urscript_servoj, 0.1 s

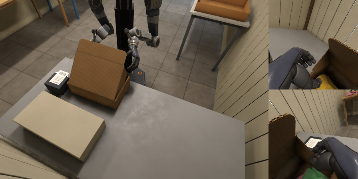R joints 51 -18 -61 124 -63 -64 116, 451 -263 940, 86 -4 -50, -5 -100 1, 0, tips 17 51 120, 20 66 125, 5 64 125, -12 60 121, -28 67 109. L joints 21 14 -57 116 -28 -67 102, 520 34 972, 63 -57 -53, -71 -70 -9, 45, tips 15 -16 124, 21 -75 125, 4 -77 125, -12 -77 122, -27 -78 109. Torso joints 552. Base. Camera 1189 62 1642, -59 3 -81, 0 100 4
servoj([0.8975, -0.3158, -1.0689, 2.1653, -1.1072, -1.1256, 2.0292]) # right
rq_move(255) # right
set_thumb([0.017, 0.051, 0.120]) # right
set_index([0.020, 0.066, 0.125]) # right
set_middle([0.005, 0.064, 0.125]) # right
set_ring([-0.012, 0.060, 0.121]) # right
set_little([-0.028, 0.067, 0.109]) # right
servoj([0.3584, 0.2398, -0.9961, 2.0274, -0.4949, -1.1729, 1.7829]) # left
rq_move(135) # left
set_thumb([0.015, -0.016, 0.124]) # left
set_index([0.021, -0.075, 0.125]) # left
set_middle([0.004, -0.077, 0.125]) # left
set_ring([-0.012, -0.077, 0.122]) # left
set_little([-0.027, -0.078, 0.109]) # left
set_torso([0.552])
set_base([0.000, 0.000, 0.0000])

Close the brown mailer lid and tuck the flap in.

servoj([0.8969, -0.3169, -1.0657, 2.1665, -1.1020, -1.1227, 2.0265]) # right
rq_move(254) # right
set_thumb([0.019, 0.069, 0.110]) # right
set_index([0.020, 0.053, 0.121]) # right
set_middle([0.005, 0.061, 0.124]) # right
set_ring([-0.012, 0.059, 0.121]) # right
set_little([-0.028, 0.065, 0.109]) # right
servoj([0.3978, 0.1999, -1.0286, 2.0860, -0.5242, -1.1340, 1.6266]) # left
rq_move(147) # left
set_thumb([0.016, -0.023, 0.123]) # left
set_index([0.021, -0.072, 0.124]) # left
set_middle([0.004, -0.076, 0.124]) # left
set_ring([-0.012, -0.073, 0.122]) # left
set_little([-0.027, -0.075, 0.109]) # left
set_base([0.000, 0.000, 0.0003])
